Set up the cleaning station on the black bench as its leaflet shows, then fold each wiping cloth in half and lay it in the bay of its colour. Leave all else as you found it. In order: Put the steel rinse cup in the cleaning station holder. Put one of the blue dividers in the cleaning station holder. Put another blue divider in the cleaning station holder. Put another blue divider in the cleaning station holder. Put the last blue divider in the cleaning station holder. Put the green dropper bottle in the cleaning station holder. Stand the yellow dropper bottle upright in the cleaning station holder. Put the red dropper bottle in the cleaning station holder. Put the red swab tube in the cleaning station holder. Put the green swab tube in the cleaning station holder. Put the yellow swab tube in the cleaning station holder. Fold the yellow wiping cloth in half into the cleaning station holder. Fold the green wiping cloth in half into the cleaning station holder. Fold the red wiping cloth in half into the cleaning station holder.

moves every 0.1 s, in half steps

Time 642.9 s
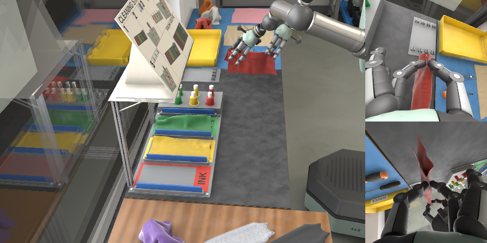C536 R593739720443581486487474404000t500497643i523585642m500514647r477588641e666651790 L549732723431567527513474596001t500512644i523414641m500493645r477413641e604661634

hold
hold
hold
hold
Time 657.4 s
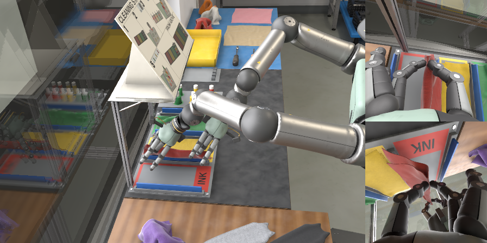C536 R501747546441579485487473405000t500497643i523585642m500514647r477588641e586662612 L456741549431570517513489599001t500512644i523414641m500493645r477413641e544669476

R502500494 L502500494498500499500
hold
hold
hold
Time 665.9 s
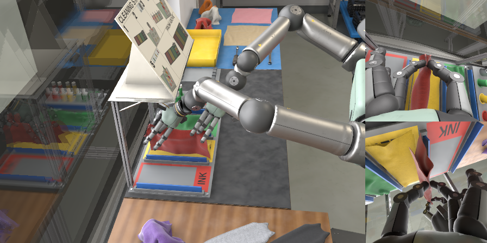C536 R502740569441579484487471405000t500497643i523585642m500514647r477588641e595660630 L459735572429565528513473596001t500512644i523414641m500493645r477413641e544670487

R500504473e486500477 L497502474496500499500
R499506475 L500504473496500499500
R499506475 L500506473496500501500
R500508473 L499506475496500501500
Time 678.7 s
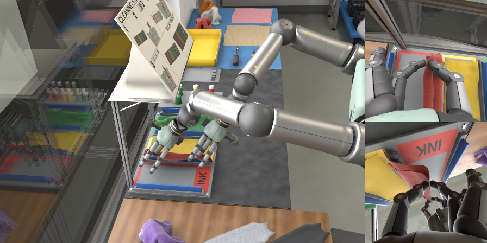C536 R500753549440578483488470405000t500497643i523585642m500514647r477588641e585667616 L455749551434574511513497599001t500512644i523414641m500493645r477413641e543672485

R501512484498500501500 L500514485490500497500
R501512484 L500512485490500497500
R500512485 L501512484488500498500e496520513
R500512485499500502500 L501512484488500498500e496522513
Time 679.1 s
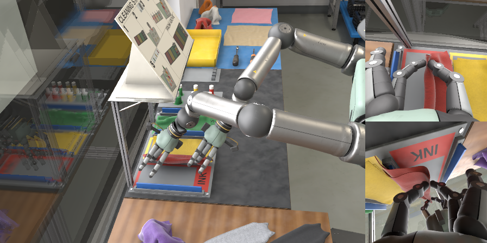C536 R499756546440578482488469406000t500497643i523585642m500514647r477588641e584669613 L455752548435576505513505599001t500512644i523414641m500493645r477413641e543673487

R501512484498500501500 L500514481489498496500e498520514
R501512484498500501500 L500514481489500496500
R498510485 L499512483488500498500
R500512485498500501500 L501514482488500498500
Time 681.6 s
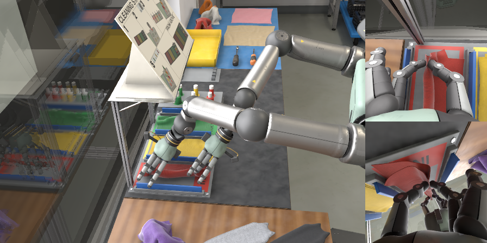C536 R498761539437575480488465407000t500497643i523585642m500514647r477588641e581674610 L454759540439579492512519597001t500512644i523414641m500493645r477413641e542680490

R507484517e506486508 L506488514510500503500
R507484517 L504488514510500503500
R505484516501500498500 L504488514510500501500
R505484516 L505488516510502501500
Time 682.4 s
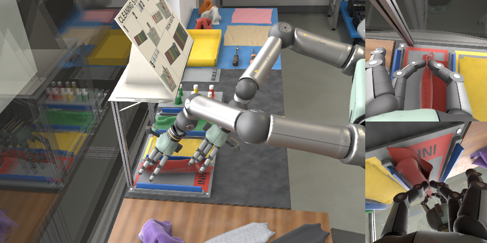C536 R500755546438576481488467406000t500497643i523585642m500514647r477588641e584669615 L455755546437577503513506599001t500512644i523414641m500493645r477413641e542678486

R506484514 L506490514510500503500
R506482514 L506490514510500503500
R507482512 L505490512510500501500
R505480512 L505490512510500501500
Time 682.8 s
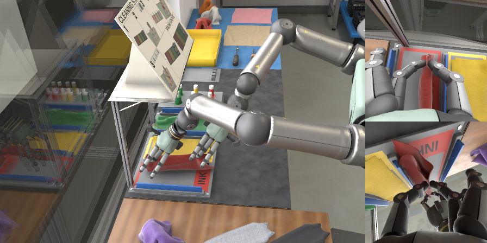C536 R501751549438576481488467406000t500497643i523585642m500514647r477588641e586667618 L455753550436576509513499599001t500512644i523414641m500493645r477413641e542678483

R505480510 L505492512510500501500
R505482510e506486502 L505492512508500500500t500498500
R505482510e506486502 L505492512508500500500
R505480510e505494506 L504490514510500501500
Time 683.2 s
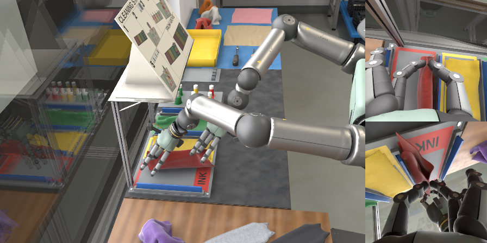C536 R501748551438576481488467406000t500497643i523585642m500514647r477588641e588664619 L456751553436575514513492599001t500512644i523414641m500493645r477413641e541678481

R505480510e506492506 L505490512510500501500m500503499
R505480510e505492504 L505490512508500500500t500497499
R505484506e503498505 L503492509508500502500
R505488506 L505494506506500502500
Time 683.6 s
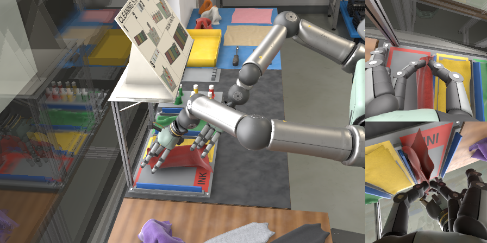C536 R502744553438576481488467406000t500497643i523585642m500514647r477588641e590662621 L456750555435573519513485598001t500511644i523414641m500493645r477413641e541678479

hold
hold
L501498502
hold
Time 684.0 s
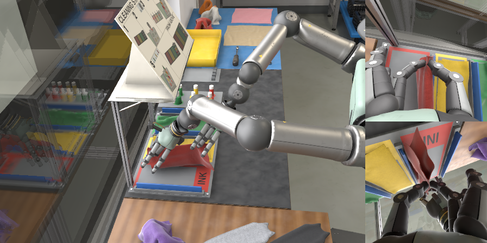C536 R502743553438576481488467406000t500497643i523585642m500514647r477588641e590661622 L456750555435573520513484598001t500511644i523414641m500493645r477413641e541679479

hold
hold
hold
hold
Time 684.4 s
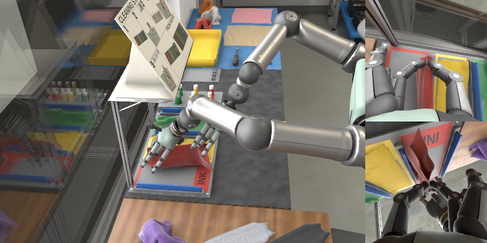C536 R502743553438576481488467406000t500497643i523585642m500514647r477588641e590661621 L456750556435573520513484598001t500511644i523414641m500493645r477413641e541679479

hold
hold
hold
hold
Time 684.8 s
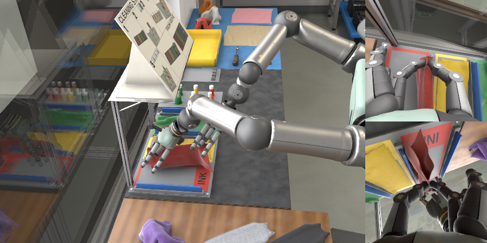C536 R502743553438576481488467406000t500497643i523585642m500514647r477588641e590661621 L456750556435573520513484598001t500511644i523414641m500493645r477413641e541679479

hold
hold
hold
hold
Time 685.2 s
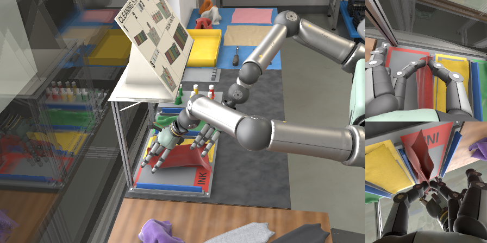C536 R502743553438576481488467406000t500497643i523585642m500514647r477588641e590661621 L456750556435573520513484598001t500511644i523414641m500493645r477413641e541679479

hold
hold
hold
hold
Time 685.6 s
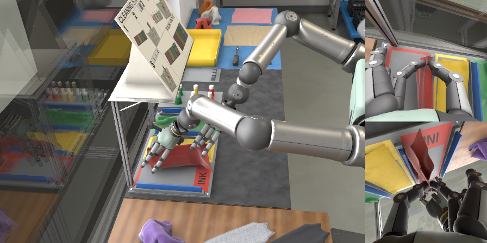C536 R502743553438576481488467406000t500497643i523585642m500514647r477588641e590661621 L456750556435573520513484598001t500511644i523414641m500493645r477413641e541679479

R500498500 L502496501
R498498499 L500494500502500501500
R498498499 L498490499503500503500
R496498501 L496488499503500503500
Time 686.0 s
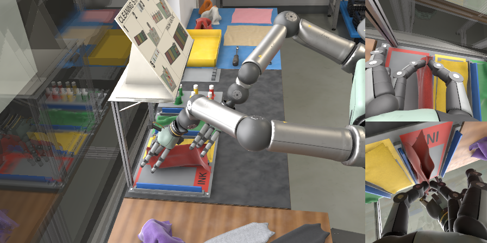C536 R501743553438576481488467406000t500497643i523585642m500514647r477588641e590662621 L455749556434572521513483598001t500511644i523414641m500493645r477413641e541678478

R494498500 L496488501503500503500
R493498502500502500500 L496490501503498503500
R493498502 L496490501503498505500
R494498500 L496490501503500505500
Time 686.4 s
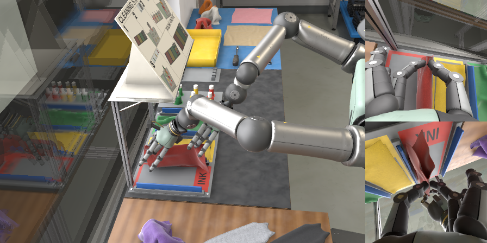C536 R499743553438576482487467406000t500497643i523585642m500514647r477588641e589662620 L454747556432570522512481597001t500511644i523414641m500493645r477413641e541678478

R494498500 L496490501503500503500
R494498500 L496492499503500503500
R493498502 L494496500503500503500
R493498502 L494498500
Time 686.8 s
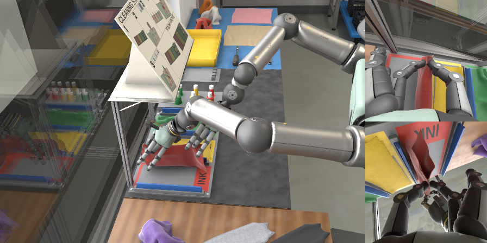C536 R497744553438576482487467406000t500497643i523585642m500514647r477588641e588663619 L452746556431568524513479597001t500511644i523414641m500493645r477413641e541679476

R495498503 L496500501
R498498501 L498500501
R500498500 L499502502
L502504501498500499500
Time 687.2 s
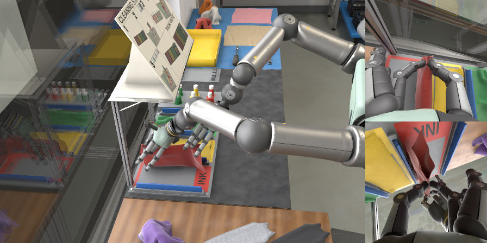C536 R496744553438576482487467406000t500497643i523585642m500514647r477588641e588663619 L451746556431568524513479597001t500511644i523414641m500493645r477413641e541679477

R502498501 L502506501497500497500
L502508501497500497500
R504498501 L504508501496500499500
L506508502496500499500
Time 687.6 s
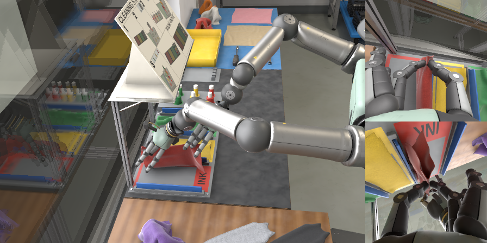C536 R496744553438576482487467406000t500497643i523585642m500514647r477588641e588663619 L451748556432570522513481597001t500511644i523414641m500493645r477413641e541680479

L504504501497500497500
R504498501 L504502499
L502500499
hold
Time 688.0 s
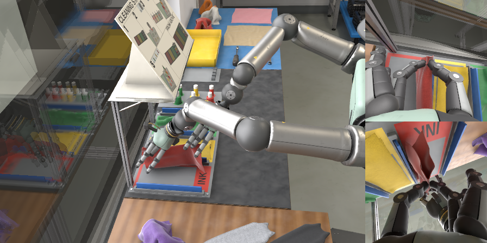C536 R496744553438576482487467406000t500497643i523585642m500514647r477588641e588663619 L451750556433571521512482598001t500511644i523414641m500493645r477413641e541680480

L502498501
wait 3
R504500499 L504500499498500499500
R505502497 L505502497494502500500
R506506495 L506506495492502500500
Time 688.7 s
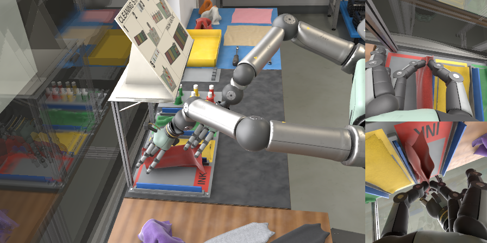C536 R497744553438576482487467406000t500497643i523585642m500514647r477588641e588663619 L451750555433571520513484598001t500511644i523414641m500493645r477413641e541680481

R508510494 L507508496492500500500
R509510492 L507508496490500499500
R508510494 L507508496490500499500
R506508494 L507508496490500499500
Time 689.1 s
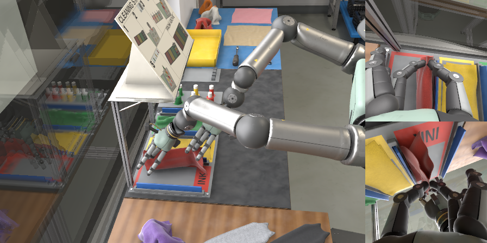C536 R498747552438576482487467406000t500497643i523585642m500514647r477588641e587665619 L452752554434573515513491599001t500511644i523414641m500493645r477413641e541680484

R507508492 L507508496490500499500
R507508492 L506506494490500497500
R507510492 L506506494490500497500
R507508490 L508506494490500499500
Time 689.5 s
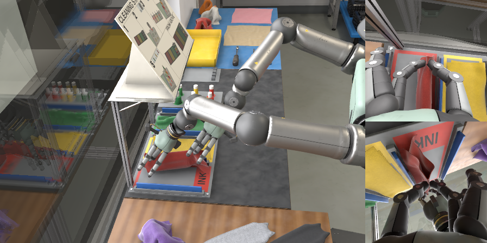C536 R499749550438576482487467406000t500497643i523585642m500514647r477588641e586666617 L453755553435575510513498599001t500511644i523414641m500493645r477413641e541680487

R507508490 L508506494490500499500
R507508492 L507506492490500497500
R507508492e496504493 L507506492490500497500
R507508490498500501500e496504493 L506506494492500500500
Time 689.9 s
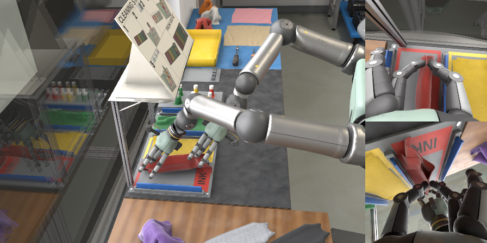C536 R499751548438576482487467406000t500497643i523585642m500514647r477588641e585667616 L454757551436577504513505599001t500511644i523414641m500493645r477413641e542680490

R507508490 L506504494490500499500
R507508490 L507504492490500497500
R505508491 L506504494492500498500
R504506493 L504504493492500500500
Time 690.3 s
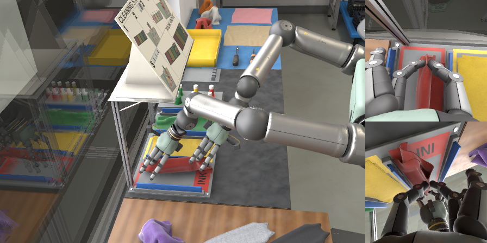C536 R500753545438576481488466407000t500497643i523585642m500514647r477588641e585668615 L455758550437578499513512598001t500511644i523414641m500493645r477413641e542681493

R504502495 L503502497494500500500
L504500499
hold
R504498501
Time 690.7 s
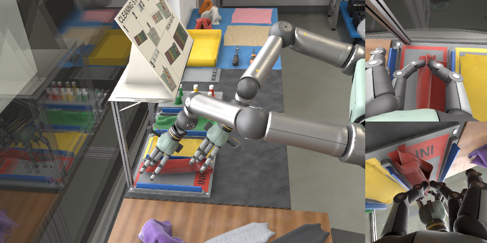C536 R501754545438576481488466407000t500497643i523585642m500514647r477588641e584668614 L455759549437578497513514598001t500511644i523414641m500493645r477413641e542681494

hold
R502498501
hold
hold
R502494501 L502490501504500501500
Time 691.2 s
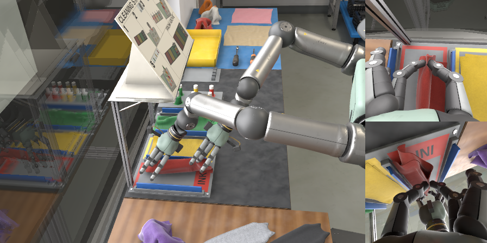C536 R501754545438576481488466407000t500497643i523585642m500514647r477588641e584668614 L455759549437578497513514598001t500511644i523414641m500493645r477413641e542681494

R503488503 L504482501508500502500
R503482505 L504474501511500504500
R502480507502500499500 L503468503513498504500
R502480507 L501464502515498505500
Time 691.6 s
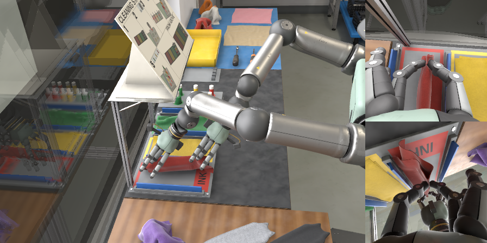C536 R501751546438576481488467406000t500497643i523585642m500514647r477588641e585666615 L455754550436576503512507599001t500511644i523414641m500493645r477413641e542678489

R502480507501500498500 L503466505515500505500
R502480507501500498500 L503468503515500505500
R500478506502498499500 L503466505515500505500
R500478506 L503464505515500505500
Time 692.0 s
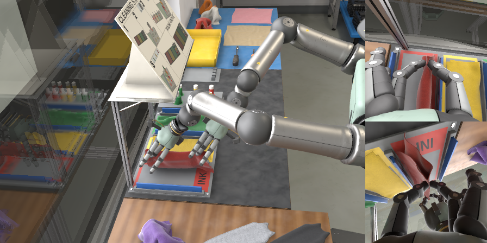C536 R500747547439577482488468406000t500497643i523585642m500514647r477588641e586664615 L455747551433573512512496599001t500511644i523414641m500493645r477413641e542676481

R503480505502500499500 L503466503515500505500
R504480507 L503468505515500505500
R503480509 L504470507513500504500
R502482513501500498500e507488504 L503470509513498506500
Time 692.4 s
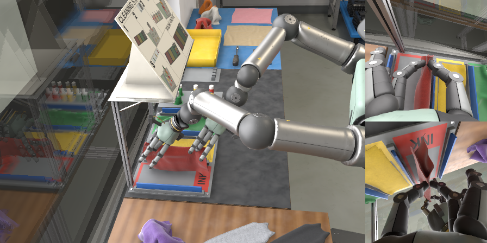C536 R500743548440578483487470406000t500497643i523585642m500514647r477588641e588662616 L455740552431569519512485598001t500511644i523414641m500493645r477413641e542674475

R503484518 L504472516513500506500
R503486524 L506478521510500503500
R506488529502498501500 L506484527508500500500
R506490535 L508488536506500500500
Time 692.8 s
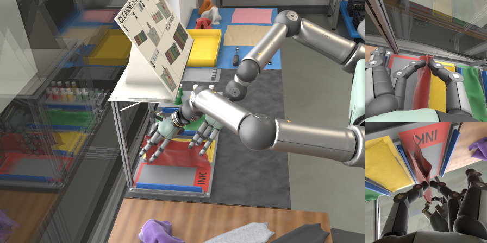C536 R501740553440578483488470405000t500497643i523585642m500514647r477588641e590659619 L456735556429566525513477597001t500511644i523414641m500493645r477413641e543674474

R507492540500500500500 L507490540506500502500
R508496542 L507492544506500502500
R507496544e516498530 L509494545
R507496546 L510496543502500501500
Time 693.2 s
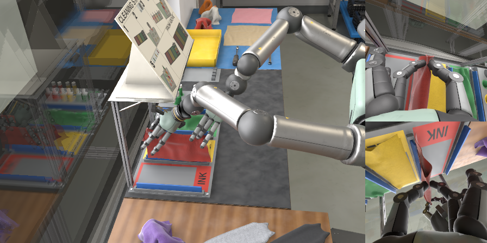C536 R502739562440579483488470405000t500497643i523585642m500514647r477588641e593659626 L457734566429565527513474596001t500511644i523414641m500493645r477413641e542674480

R509496547 L510496543504500499500
R507496544 L509496545
R506496542 L508496542504500501500
R506496535 L506496533
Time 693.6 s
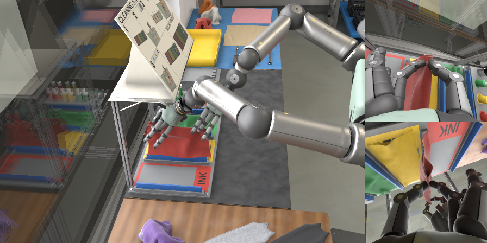C536 R503739572440579483488470405000t500497643i523585642m500514647r477588641e598659633 L459734575429564529512471595001t500511644i523414641m500493645r477413641e543675488

R506496523 L506496523502500501500
R503498509 L505496512
hold
hold
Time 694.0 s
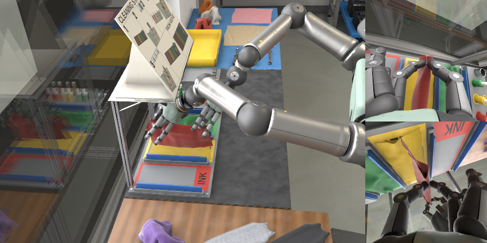C536 R504739575441579483488470405000t500497643i523585642m500514647r477588641e599660636 L459733579429564529512471595001t500511644i523414641m500493645r477413641e543675491

hold
hold
hold
hold
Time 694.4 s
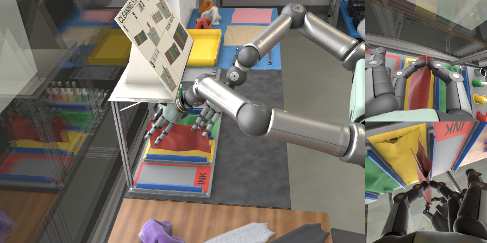C536 R504739575441579483488470405000t500497643i523585642m500514647r477588641e599660636 L459733579429564529512471595001t500511644i523414641m500493645r477413641e543675491

L501498496
hold
hold
hold
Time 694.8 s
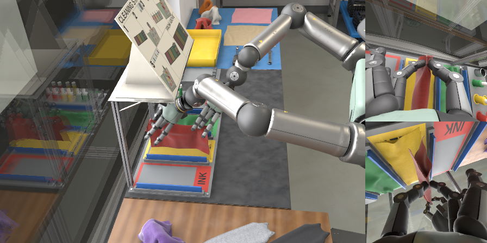C536 R504739575441579483488470405000t500497643i523585642m500514647r477588641e599660636 L459733578429564529512471595001t500511644i523414641m500493645r477413641e543675491

hold
R502498492 L502498492
R501500484 L501500484498500499500
R499504475e484498476 L499502475496500499500
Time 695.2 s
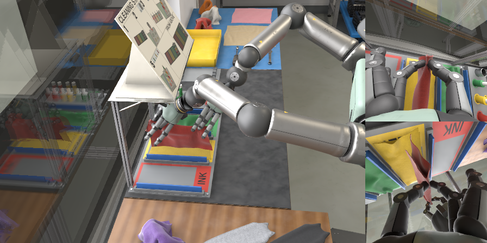C536 R504739574441579483488470405000t500497643i523585642m500514647r477588641e598660635 L459734577429564529512471595001t500511644i523414641m500493645r477413641e543675489

R497506468 L499504468496500499500
R498506466 L498504466496500499500
R500506466 L498504466496500499500
R499506468 L499504470494500500500
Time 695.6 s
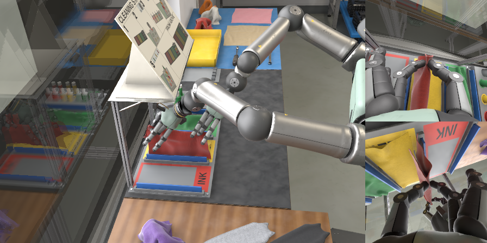C536 R503741567441579483488470405000t500497643i523585642m500514647r477588641e595659629 L458735570430566527512474596001t500511644i523414641m500493645r477413641e542675485

R499508468 L499506470494500500500
R498510472 L501508471494500498500
R498512472 L499510470494500498500
R499512475 L498512472492500498500
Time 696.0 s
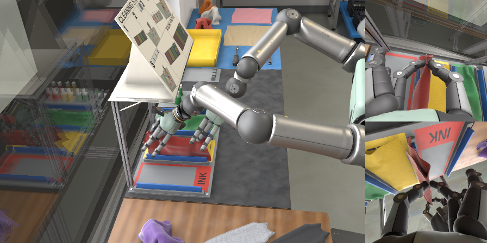C536 R502743560441579483488471405000t500497643i523585642m500514647r477588641e591661625 L457737563430567524512478597001t500511644i523414641m500493645r477413641e542675481

R499514475 L499516475490502497500
R499516477 L500518479490502497500
R500518479 L500520479490500497500
R500518481e488508478 L498520479490500497500
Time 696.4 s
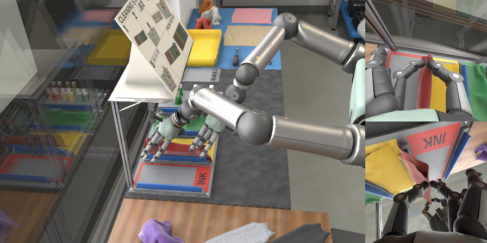C536 R501747555441579483488471405000t500497643i523585642m500514647r477588641e588664621 L456741558432570519512485598001t500511644i523414641m500493645r477413641e542675480

R500518481e488508478 L498518480490500497500
R501516482 L500518481489500496500
R501516482 L500518481489500496500
R501516484 L499518483489500496500
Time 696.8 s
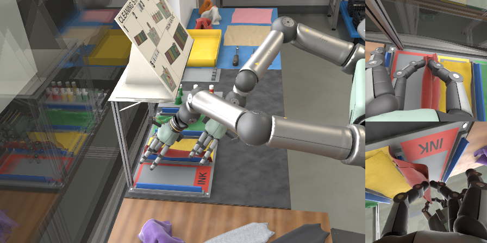C536 R500751551441579483488471405000t500497643i523585642m500514647r477588641e586665617 L455746553434574514512493599001t500511644i523414641m500493645r477413641e542676482

R500514485 L499516483488500498500
R501514484498502501500 L501514484490500499500
R501514484 L501514484490500499500
R498512485499500502500 L501514484489500496500
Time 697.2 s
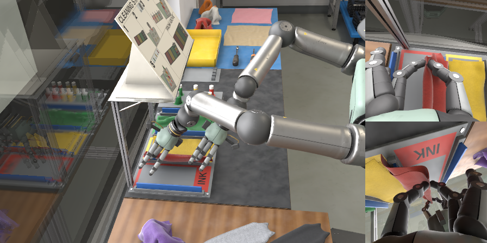C536 R500755547440578483487470406000t500497643i523585642m500514647r477588641e584668614 L455750550435575508512501599001t500511644i523414641m500493645r477413641e542677484

R498510485499500502500 L500514485489500496500
R501510484498500501500 L498512485488500498500
R501510484 L499512483488500498500
R500510485498500501500 L501512484489500496500
